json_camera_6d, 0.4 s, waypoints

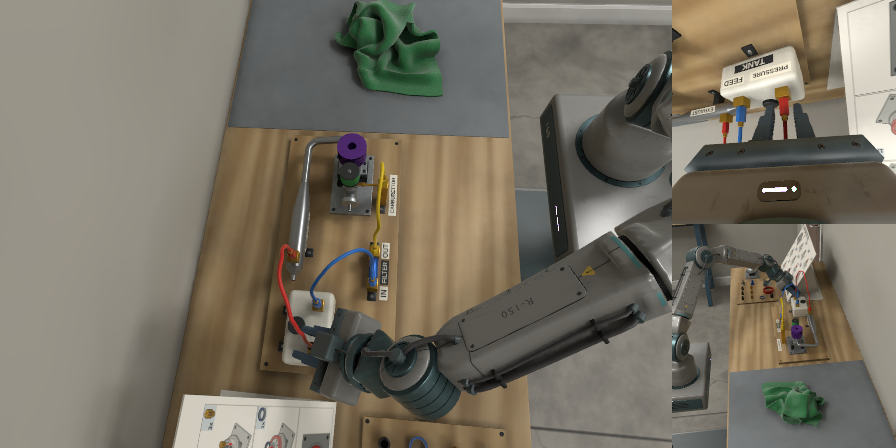R -44 178 648, -60 6 79, -33 89 -32, 26. Camera 759, -6 -35 -93
{"arm": {"position": [-0.044, 0.178, 0.648], "rotation": [0.724, 0.457, 0.517, -0.332, 0.888, -0.319], "gripper": 0.026}}

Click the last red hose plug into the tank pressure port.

{"arm": {"position": [-0.001, 0.164, 0.552], "rotation": [0.805, 0.446, 0.391, -0.333, 0.885, -0.325], "gripper": 0.026}}
